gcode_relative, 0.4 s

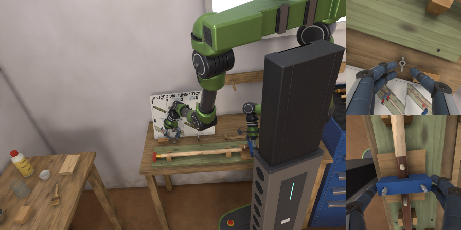R 222 -49 71, 1 0 -100, 94 -34 1, 109, tips 0 -62 145, 12 64 147, -12 64 146. L 528 351 56, 0 0 -100, 13 99 0, 26, tips 0 22 146, 12 -21 146, -12 -21 146. Base. Camera -717 556 1171, 79 -15 -60, -29 -95 -15

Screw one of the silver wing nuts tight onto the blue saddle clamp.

T1 G91 G1 X0.3 Y-0.4 Z0.5 A0.0 B0.0 C0.0 S121.8
T1 M100 (thumb) 0.0 -6.2 0.1
T1 M100 (index) 0.0 4.1 0.0
T1 M100 (middle) 0.0 4.1 0.0
T2 G91 G1 X0.0 Y0.0 Z0.0 A0.0 B0.0 C0.0 S26.1
